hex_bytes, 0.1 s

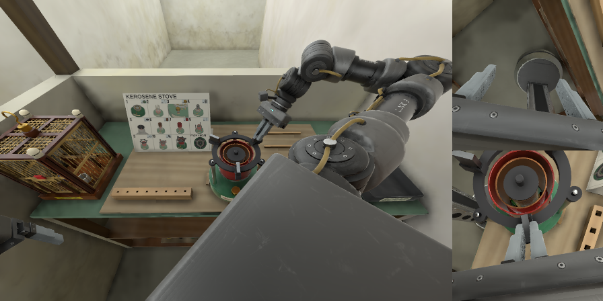R 123 396 419, -46 85 -27, -51 0 86, 9. L -418 385 35, 0 100 0, 72 0 70, 97. Base. Head -49 49. Camera 645, 0 75 66, 100 0 0

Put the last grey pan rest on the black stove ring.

800800800800800800CFA8008008008008008001F0800800800800800
